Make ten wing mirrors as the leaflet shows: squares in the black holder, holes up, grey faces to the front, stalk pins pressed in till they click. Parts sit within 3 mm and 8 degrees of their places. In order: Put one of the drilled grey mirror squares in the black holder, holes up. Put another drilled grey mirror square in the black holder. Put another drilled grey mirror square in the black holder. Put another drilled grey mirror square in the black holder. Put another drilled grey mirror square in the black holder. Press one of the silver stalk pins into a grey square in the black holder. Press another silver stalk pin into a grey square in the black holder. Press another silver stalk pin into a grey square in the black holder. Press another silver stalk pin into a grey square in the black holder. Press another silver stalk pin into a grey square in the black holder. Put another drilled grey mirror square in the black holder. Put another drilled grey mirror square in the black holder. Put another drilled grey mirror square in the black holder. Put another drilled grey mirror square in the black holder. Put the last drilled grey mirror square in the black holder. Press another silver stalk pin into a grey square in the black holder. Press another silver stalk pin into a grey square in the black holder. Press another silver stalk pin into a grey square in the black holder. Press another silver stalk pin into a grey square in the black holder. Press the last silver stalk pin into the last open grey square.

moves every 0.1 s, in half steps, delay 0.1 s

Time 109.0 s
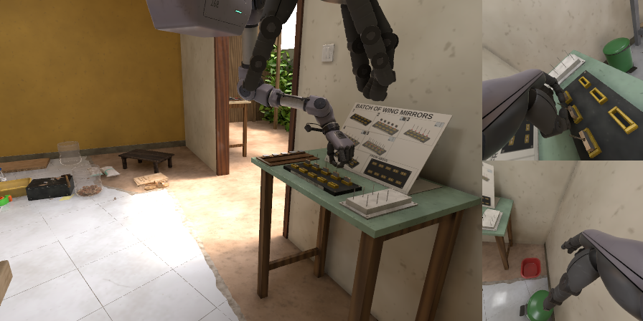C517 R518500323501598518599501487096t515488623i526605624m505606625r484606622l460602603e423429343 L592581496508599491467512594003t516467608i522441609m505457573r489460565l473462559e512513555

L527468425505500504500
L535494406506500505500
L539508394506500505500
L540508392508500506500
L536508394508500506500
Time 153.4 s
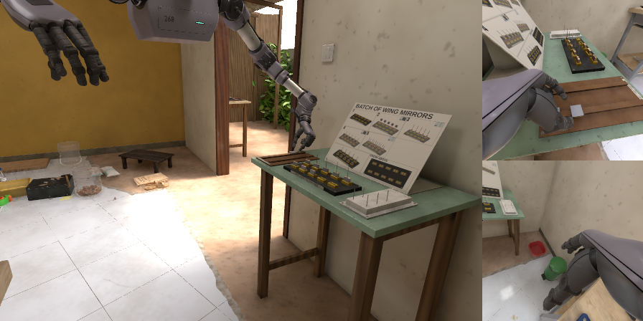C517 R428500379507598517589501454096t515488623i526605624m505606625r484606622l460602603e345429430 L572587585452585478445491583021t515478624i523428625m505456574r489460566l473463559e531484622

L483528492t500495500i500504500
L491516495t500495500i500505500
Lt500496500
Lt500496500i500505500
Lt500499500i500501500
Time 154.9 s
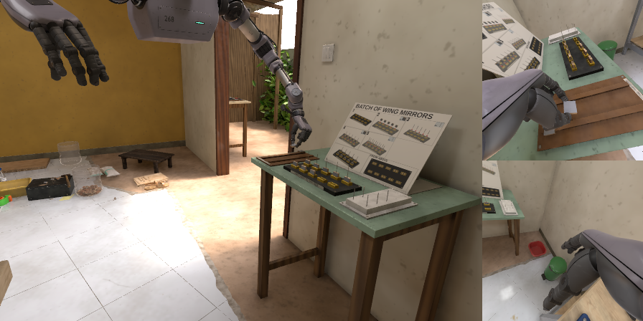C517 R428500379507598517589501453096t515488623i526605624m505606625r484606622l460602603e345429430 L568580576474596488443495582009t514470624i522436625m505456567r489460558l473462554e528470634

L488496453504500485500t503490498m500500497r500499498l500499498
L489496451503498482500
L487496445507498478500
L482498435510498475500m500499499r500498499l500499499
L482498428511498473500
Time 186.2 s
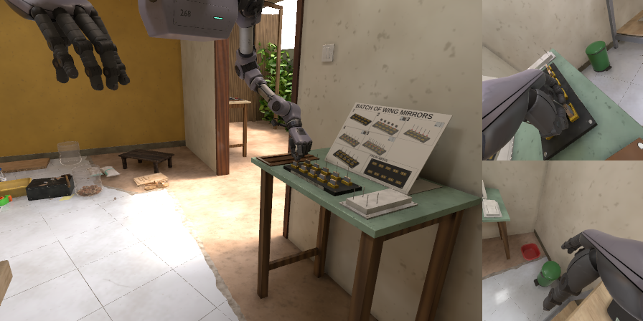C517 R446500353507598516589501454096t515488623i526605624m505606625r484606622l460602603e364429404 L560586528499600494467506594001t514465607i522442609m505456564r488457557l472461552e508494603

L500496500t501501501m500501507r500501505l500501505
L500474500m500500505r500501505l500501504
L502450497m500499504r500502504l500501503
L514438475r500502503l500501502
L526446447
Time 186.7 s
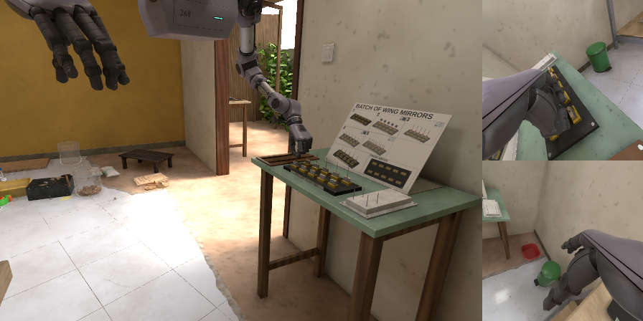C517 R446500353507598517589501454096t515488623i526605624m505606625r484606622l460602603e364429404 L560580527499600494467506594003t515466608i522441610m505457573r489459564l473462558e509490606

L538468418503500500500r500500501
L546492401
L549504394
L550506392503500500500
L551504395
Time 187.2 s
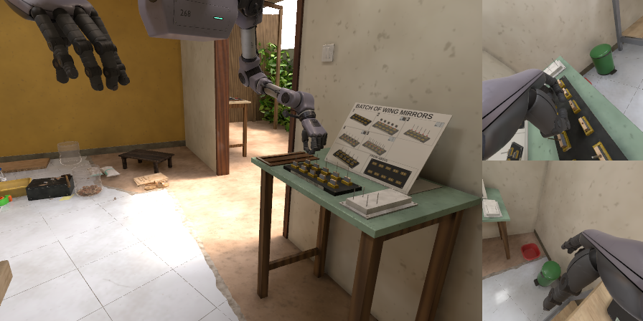C517 R446500353507598516589501453096t515488623i526605624m505606625r484606622l460602603e364429404 L571574505499600495467504594003t515466608i522441610m505457574r489460566l473463559e513508585

L549504394503500500500
L551504395
L551504395503500500500
L551504395504500498500
L550504392
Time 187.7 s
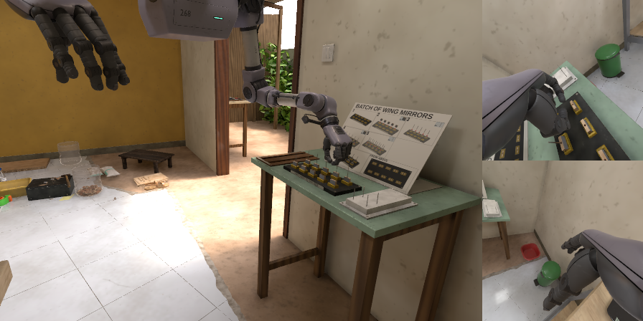C517 R446500353507598516589501453096t515488623i526605624m505606625r484606622l460602603e364429404 L584575481499600497467502594003t515466608i522441610m505457574r489460566l473463559e518518558

L548506395
L548508398501500498500
L539516417502500497500
L529530439
L516548469
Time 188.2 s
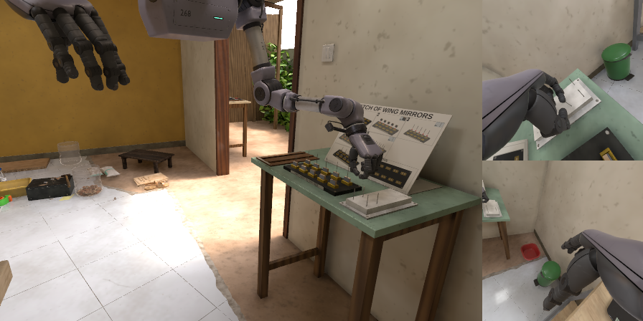C517 R446500353507598516589501453096t515488623i526605624m505606625r484606622l460602603e364429404 L597578453500600500468500595003t515466608i522441610m505457574r489460566l473463559e530516525

L505558491
L499554502
L499540504
L502522501
hold
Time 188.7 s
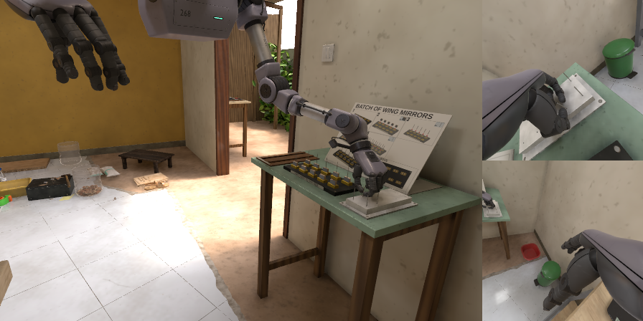C517 R446500353507598516589501453096t515488623i526605624m505606625r484606622l460602603e364429404 L598590450500600500468500595003t515466608i522441610m505456574r489460566l473463559e533514520

hold
hold
Lt501497500i500503500
Lt500495500i499505500
hold
Lt500496500i500505500
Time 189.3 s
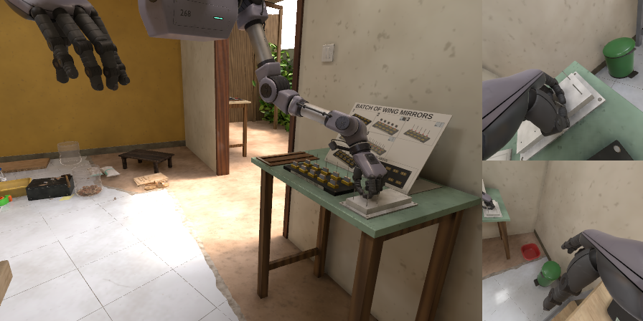C517 R446500353507598516589501453096t515488623i526605624m505606625r484606622l460602603e364429404 L599591450500600500467500595000t515462608i522445610m505456574r489460566l473463559e533514520

Lt500497500i499505500
Lt500497500
Lt501498498i500503498
Lt502490494i499509493m500500498r500500498l500499498
Lt503484489i499515488m500500497r500500497l500500497
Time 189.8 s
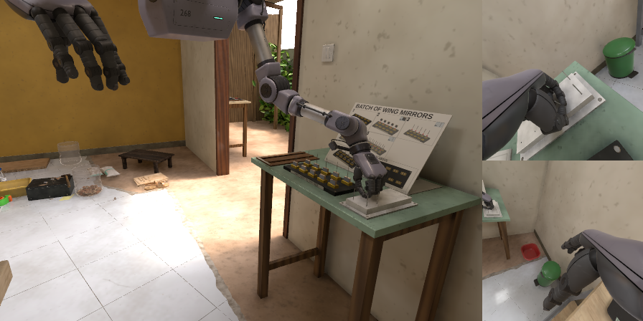C517 R446500353507598516589501453096t515488623i526605624m505606625r484606622l460602603e364429404 L599591450500600500467500595000t515460608i521449610m505456574r489460566l473463559e533514520

Lt504483489i499516487m500500497r500500497
Lt504484490i499516488m500500497r500500497l500500498
L499490502t503488494i499512492m500500497r500500497l500500498
L499476502t502492497i499509495m500500497r500500497l500500498
L499466502m500500497r500500497l500500498
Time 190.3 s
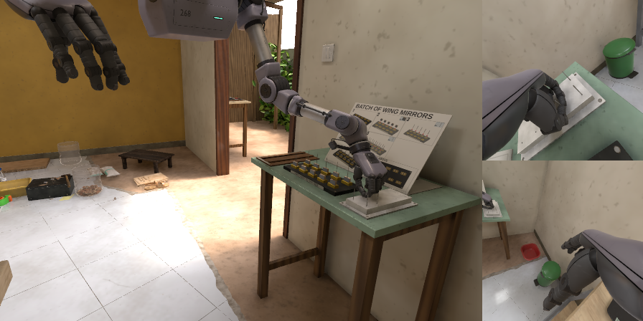C517 R446500353507598516589501453096t515488623i526605624m505606625r484606622l460602603e364429404 L598589450500600500467501595000t515459608i521448610m505456569r489460561l473462555e533514520

L502466501i499509494m500500497r500499497l500499498
L502474501
L500486500t502492496m500500497r500499498l500499498
hold
hold
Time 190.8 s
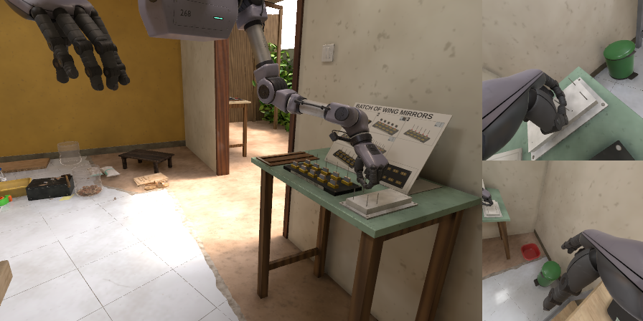C517 R446500353507598517589501454096t515488623i526605624m505606625r484606622l460602603e364429404 L598583451500600500467500595000t515459608i521449610m505456565r488459557l473461552e531515522

Lm500499499r500499499l500499499
L497490508
L491472521
L478470548
L464480576499500502500t502491495i499510493l500499500
L453496593496500502500t503489494i499512492
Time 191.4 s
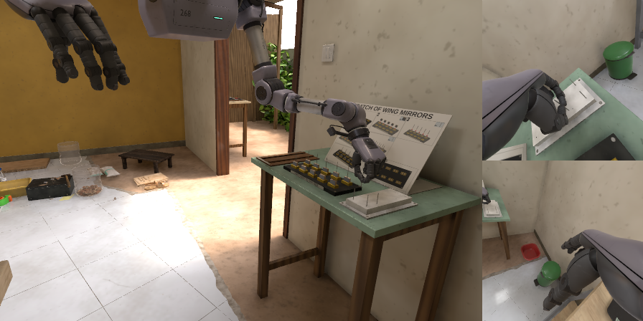C517 R446500353507598516589501454096t515488623i526605624m505606625r484606622l460602603e364429404 L595578457501600500467501595000t515459608i521449610m505455563r488458556l472460551e526518533

L450500600t503488493i499513490
L451502599496500502500t504486491i499515488
L451502599t504484490i499516487
L453502600497500500500t505482488i499518485
L451500599497500500500
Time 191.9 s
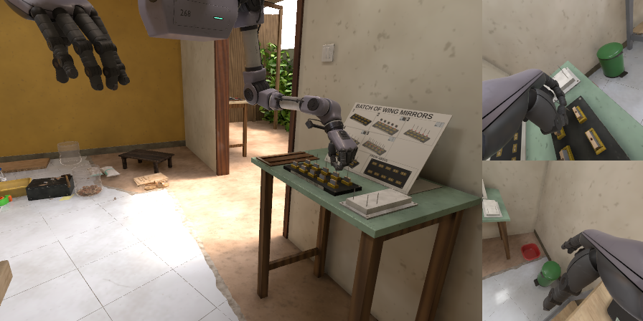C517 R446500353507598517589501453096t515488623i526605624m505606625r484606622l460602603e364429404 L584578479500600497467503594000t515459608i521449610m505455563r488458556l472460551e518518557

L453502597496500502500
L453502600
L454502596496500502500
L459500582
L468506564
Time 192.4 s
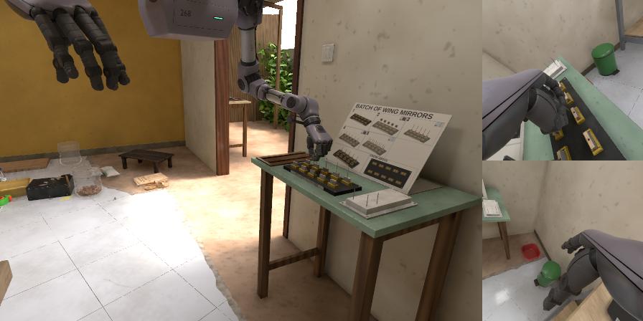C517 R446500353507598517589501454096t515488623i526605624m505606625r484606622l460602603e364429404 L571578505500600494467506594000t515459608i521449610m505455563r488458556l472460551e511507586

L479518544t504486492i499514489m500499499r500499499
L490520523t503491495i499510492l500500499
L495512509t503493496i499509493
hold
hold
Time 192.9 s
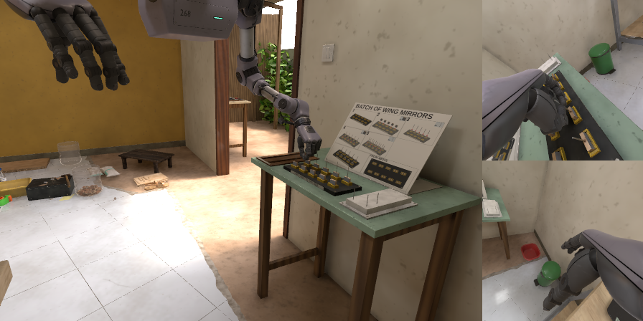C517 R446500353507598517589501453096t515488623i526605624m505606625r484606622l460602603e364429404 L566581515499600493467506594000t515460608i521449610m505454562r488457555l472460550e509501595

hold
L500504500
L501508498
L500510497
L500508497
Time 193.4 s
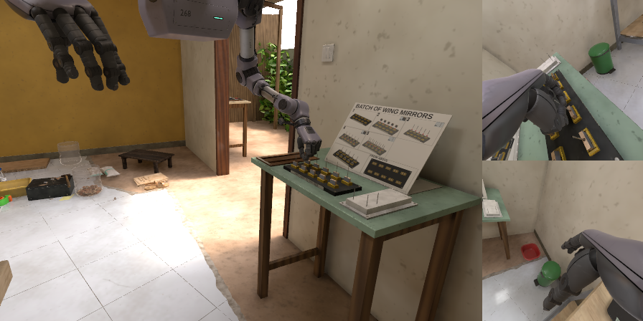C517 R446500353507598516589501453096t515488623i526605624m505606625r484606622l460602603e364429404 L566582515499600493467506594000t515460608i521449610m505454562r488457555l472460550e509501594

L499506502
hold
hold
L500500500
hold
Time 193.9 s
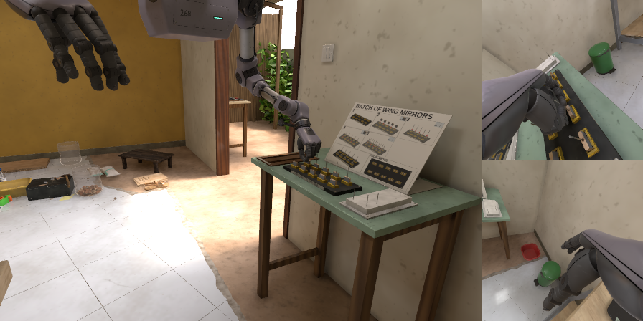C517 R446500353507598516589501454096t515488623i526605624m505606625r484606622l460602603e364429404 L566583515499600493467506594000t515460608i521449609m505454562r488457555l472460550e509502594

L500504500
L500506500
L499508502
L499508502t503490495i499510492r500500501l500500501
L497510500t503488494i499512491
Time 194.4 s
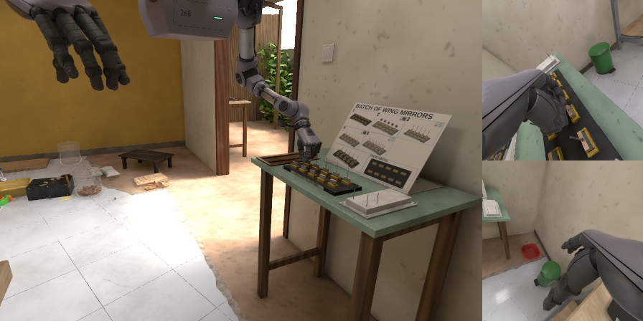C517 R446500353507598516589501454096t515488623i526605624m505606625r484606622l460602603e364429404 L566584515499600493467506594000t515460608i521449609m505454562r488457555l472460550e509502593

L497512500t504486493i499513490
L498512503t504484492i499515489
L498512503t505483490i499517487
L498514503t505482490
L496518502
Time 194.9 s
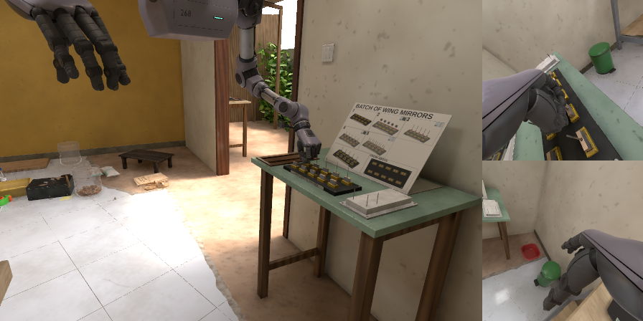C517 R446500353507598516589501454096t515488623i526605624m505606625r484606622l460602603e364429404 L566585515500600493467507594000t515460607i521449609m505454562r488457556l472460551e508502593

L495518504
L495520504
hold
Lt504481490
hold
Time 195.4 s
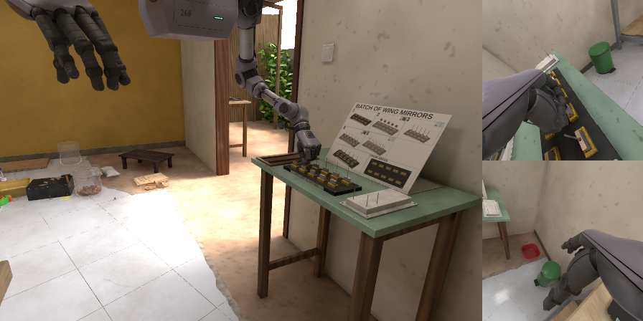C517 R447500353507598517589501453096t515488623i526605624m505606625r484606622l460602603e364429404 L566586515500600493467507594000t515460607i521449609m505454562r488457556l472460551e508503592

hold
L498506503t502490495i499509494
L499500502t501500500i500501500
L500500500t500501500i500499500
hold
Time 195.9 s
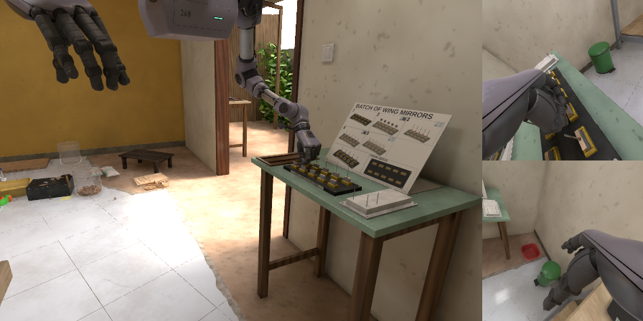C517 R446500353507598517589501453096t515488623i526605624m505606625r484606622l460602603e364429404 L566586515499600493467506594000t515461608i521448609m505454562r488457556l472460551e508503592

Lt500501500i500499500
Lt500502500i500499500
Lt500505500i500495500
Lt500505500
Li500495500m500501504r500502503l500501503
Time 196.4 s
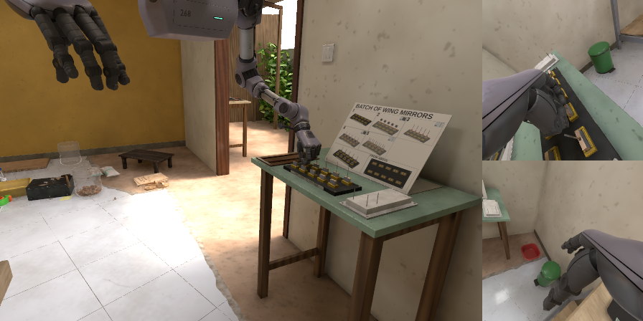C517 R446500353507598516589501453096t515488623i526605624m505606625r484606622l460602603e364429404 L566586515499600493467506594001t514465608i522444609m505454562r488457556l472460551e508503592

Lt500501500m500502507r500501505l500501504
Lt501500501m500502507r500501505l500501504
L500496500i500499501m500501507r500501505l500501504
L500474500m500500505r500501504l500501504
L502450497r500502504l500501503
